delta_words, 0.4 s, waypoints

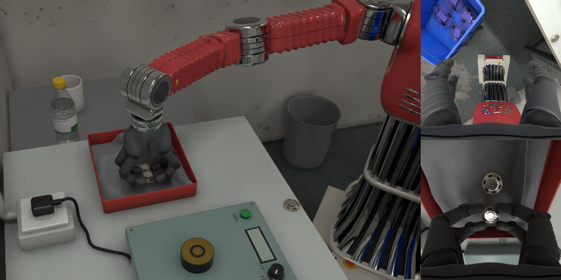R -85 733 748, 0 100 0, 94 0 33, 17, tips 18 -17 130, 18 16 130, -18 15 131, -18 -16 131. L 512 514 624, 0 100 0, -90 0 44, 126, tips 18 74 147, 18 -74 147, -18 -74 147, -18 74 147. Camera 762, 4 64 77, 100 -6 0

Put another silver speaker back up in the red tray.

R down 20 tipaway 0 close 15t500506498i500491496m500491496r500510496 L right 0
